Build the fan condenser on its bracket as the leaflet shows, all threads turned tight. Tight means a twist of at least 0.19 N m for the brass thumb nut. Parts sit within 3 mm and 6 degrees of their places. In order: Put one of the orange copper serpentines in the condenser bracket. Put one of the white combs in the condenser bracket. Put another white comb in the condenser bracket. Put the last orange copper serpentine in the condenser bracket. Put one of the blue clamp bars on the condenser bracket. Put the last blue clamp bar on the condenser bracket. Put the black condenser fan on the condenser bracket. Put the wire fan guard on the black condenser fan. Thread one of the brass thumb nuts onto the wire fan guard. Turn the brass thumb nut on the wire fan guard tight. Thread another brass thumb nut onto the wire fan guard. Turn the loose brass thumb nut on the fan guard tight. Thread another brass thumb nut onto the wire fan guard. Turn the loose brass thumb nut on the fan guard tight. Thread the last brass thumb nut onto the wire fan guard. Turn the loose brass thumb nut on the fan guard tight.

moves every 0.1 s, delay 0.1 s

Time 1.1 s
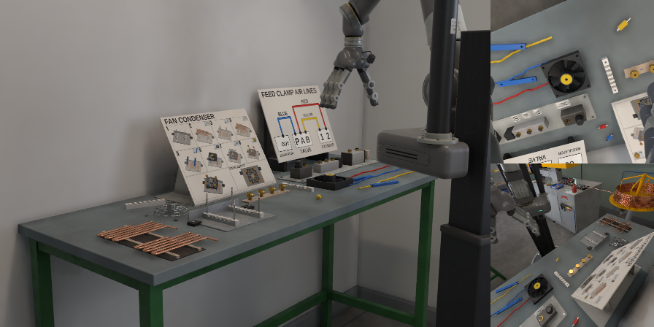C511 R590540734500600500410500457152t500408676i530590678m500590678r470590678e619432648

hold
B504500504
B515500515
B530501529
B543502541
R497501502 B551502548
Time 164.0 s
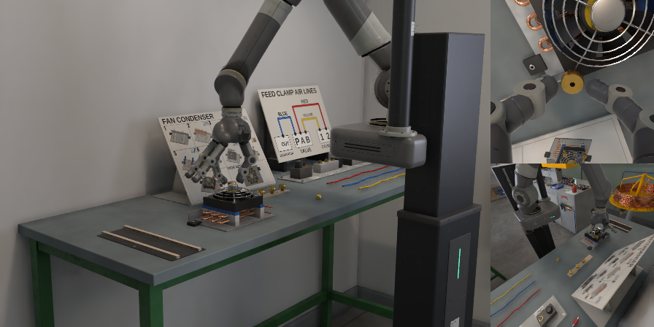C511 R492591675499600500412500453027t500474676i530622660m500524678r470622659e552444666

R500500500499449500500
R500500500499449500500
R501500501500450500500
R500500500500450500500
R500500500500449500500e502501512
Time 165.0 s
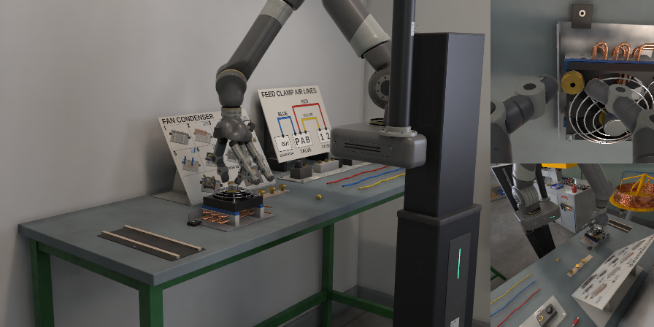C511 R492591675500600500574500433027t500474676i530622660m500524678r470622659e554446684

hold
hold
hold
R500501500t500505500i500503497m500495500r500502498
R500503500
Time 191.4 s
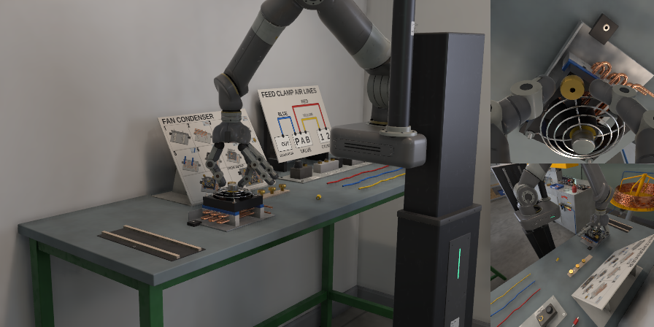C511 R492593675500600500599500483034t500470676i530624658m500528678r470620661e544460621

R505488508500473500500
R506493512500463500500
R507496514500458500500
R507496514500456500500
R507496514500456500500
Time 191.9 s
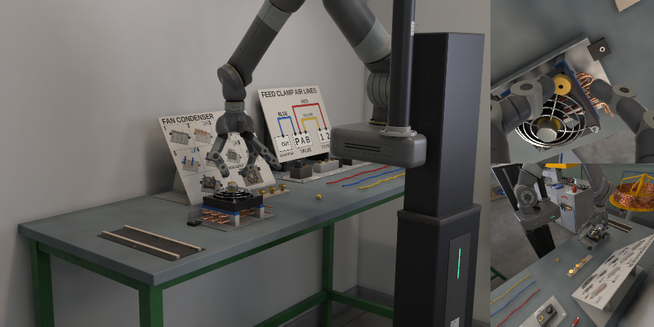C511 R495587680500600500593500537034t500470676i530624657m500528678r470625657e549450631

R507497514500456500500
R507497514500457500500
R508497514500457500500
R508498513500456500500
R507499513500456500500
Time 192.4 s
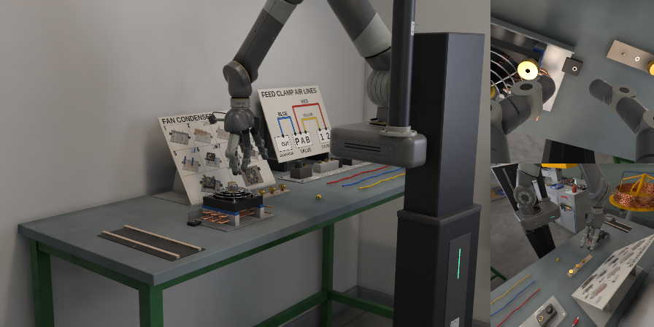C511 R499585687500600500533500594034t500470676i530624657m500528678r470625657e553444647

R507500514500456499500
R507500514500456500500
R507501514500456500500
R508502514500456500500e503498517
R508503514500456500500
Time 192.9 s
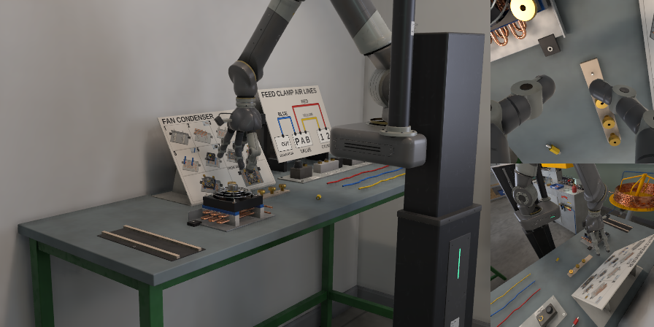C511 R503585694500600500457500590034t500470676i530624657m500528678r470625657e556441660

R507504513500456500500
R507504514500457500500
R507505514500457500500
R508506513500456500500
R508507514500456500500
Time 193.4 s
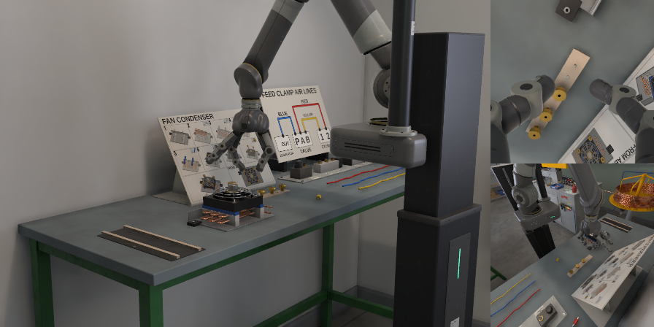C511 R507588702500600500401500517034t500470676i530624657m500528678r470625657e558440671

R507507514500456500500
R507507514500456500500
R507508514500456500500
R507508514500456500500
R507508514500456500500e503504517
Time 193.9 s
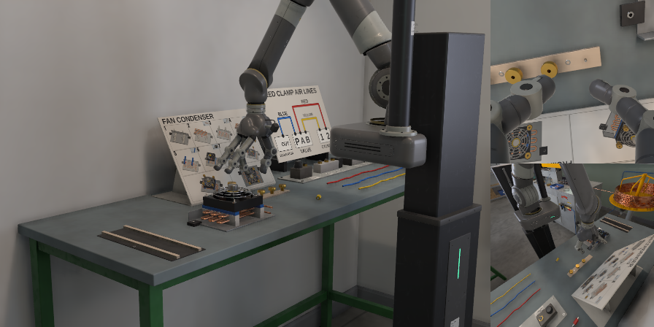C511 R511592710500600500423500436034t500470676i530624657m500528678r470625657e560442683

R507510513500458500500
R506512512500461500500
R505515510500469501500
R504519506500481501500
R502516502501491500500
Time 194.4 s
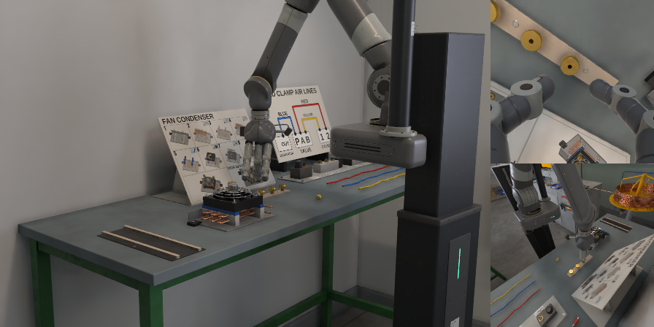C511 R514597716500600500485500401034t500470676i530624657m500528678r470625657e561445694

R500508500
hold
hold
R501507500
R502514500
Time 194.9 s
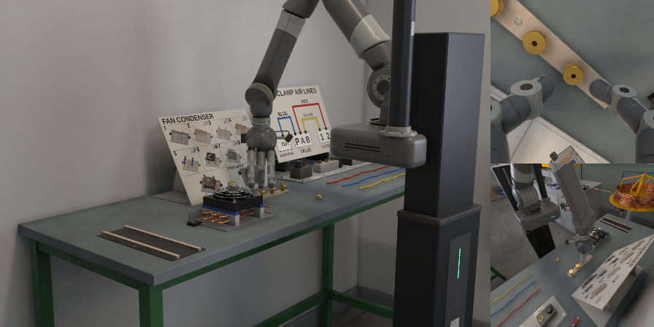C511 R515603717500600500497500400034t500470676i530624657m500528678r470625657e559448696

R502514500499501500500
R501510500
R500506500
hold
hold
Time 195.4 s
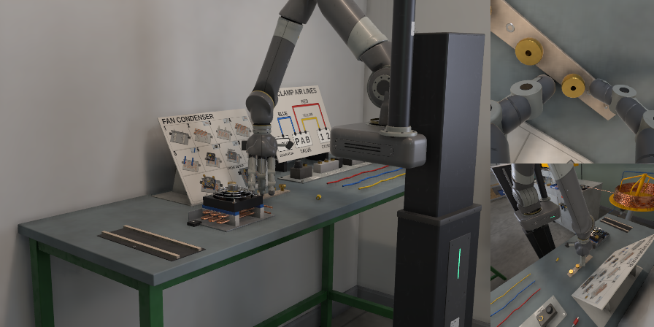C511 R516609717500600499496499400034t500470676i530624657m500528678r470625657e555451699

R501499500
Rt500504500m500497500
Rt500511500m500489500
Rt500511500
Rt500501500m500499500
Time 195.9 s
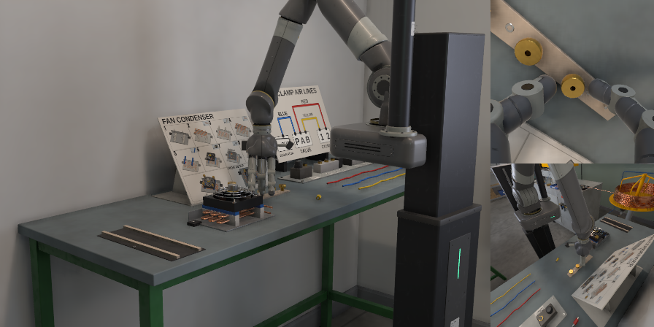C511 R516609717500600499496499400028t500473676i530624657m500525678r470625657e556451699

Rt500502499i500496503m500496498r500496503
Ri500493506m500494497r500493506
Rt500505499i500492506m500493498r500493506
Ri500492506r500492506
Ri500492506r500492506
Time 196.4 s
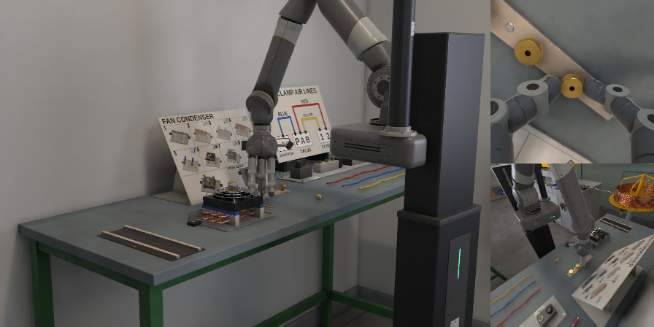C511 R516609717500600499496499400020t500477676i530620661m500521677r470620661e556451699

Ri500492505r500492506
Ri500492505r500492505
Ri500492505r500493504
hold
Ri500496503r500496502
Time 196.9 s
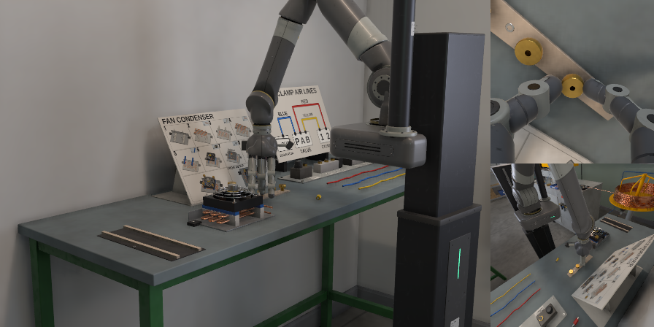C511 R516609717500600499496499400020t500477676i530607670m500521678r470607670e556451699

hold
R500495500
R500489500
R500483498500499500500
R499480494500497500500
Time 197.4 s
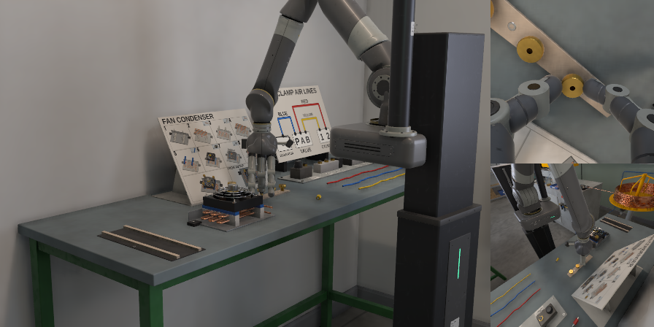C511 R516607717500600500496500400020t500477676i530603672m500521678r470604672e557450698

R495478480500492500500
R491477465500486500500
R488477454500482500500
R487476450500480500500
R487477448500479499500
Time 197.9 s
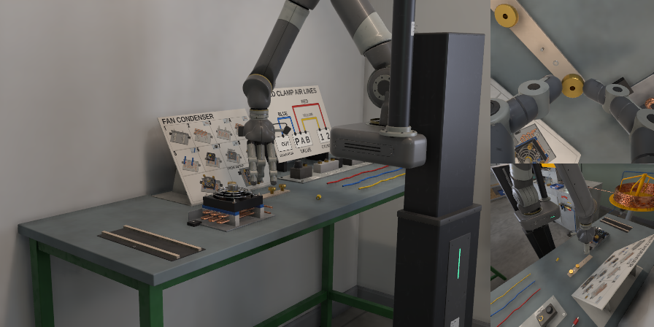C511 R513596706499600500513500401020t500477676i530603673m500521678r470603672e563442688

R486479447500478499500e506491475
R486482446499478500500e503493478
R486485446499478500500
R486489445500478500500
R486492444500478500500
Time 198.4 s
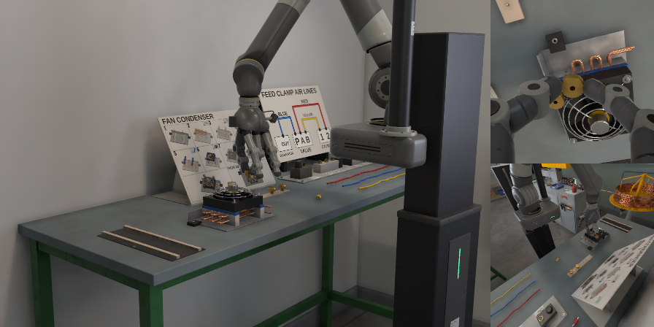C511 R504583673500600500556500417020t500477676i530603673m500521678r470603672e566437675

R486495443499477500500
R486498445499477500500
R488504453499481500500
R490510462499485500500
R494515478499491500500
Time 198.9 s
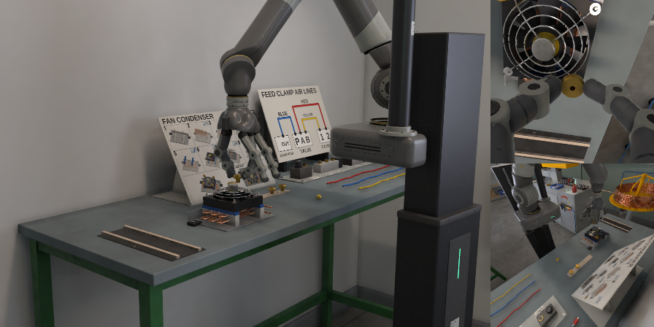C511 R497581646500600500583500445020t500477676i530603673m500521678r470603672e558440668

R498516493
R500510500
R501503500500500501500
R501500500
hold
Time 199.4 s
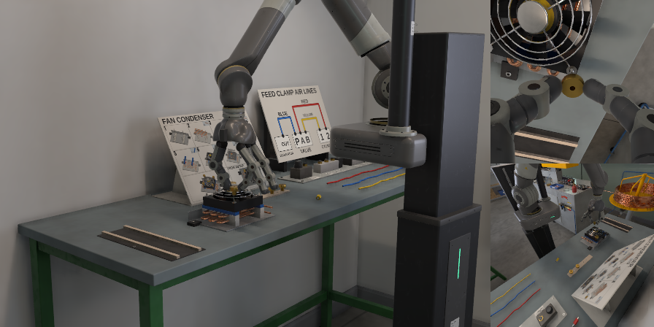C511 R495588638500600500589500454020t500477676i530603673m500521678r470603672e552444667

hold
hold
R500504501
R499508501
R499508501
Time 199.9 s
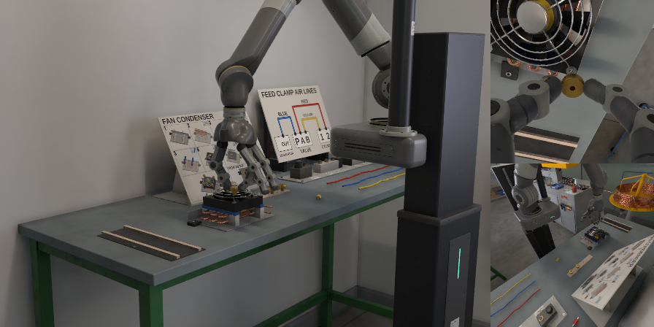C511 R495588638500600500589500454020t500477676i530603673m500521678r470603672e552444667

R499506501
R501505500
R501505500
hold
R500500500500503500500
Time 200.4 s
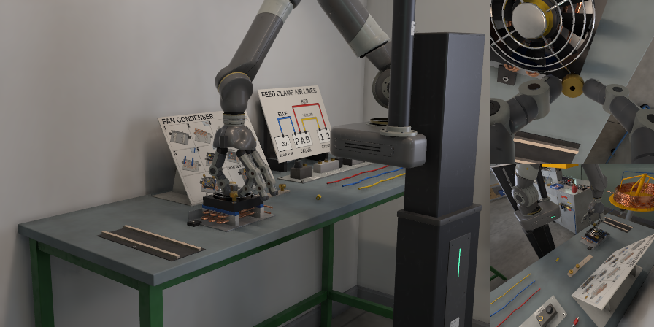C511 R495592638500600500589500454020t500477676i530603673m500521678r470603672e549446667

R500501500500522500500
R500501500500542500500
R500500500500550500500
R500500500500551500500e504498481
R500501500500551500500
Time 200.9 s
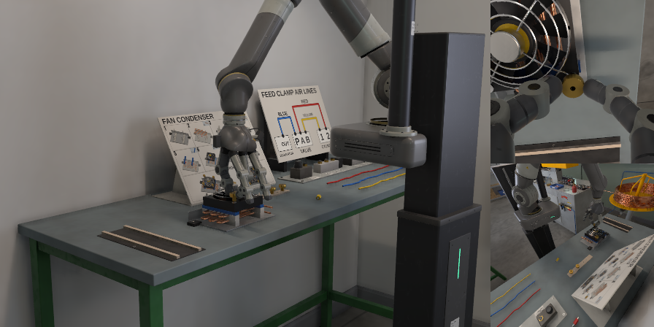C511 R495592638500600500553500415020t500478676i530603673m500521678r470603672e550445662

R500501500500551500500
R500500500500551500500
R500500500500551500500
R500500500500551500500
R499500500500551500500
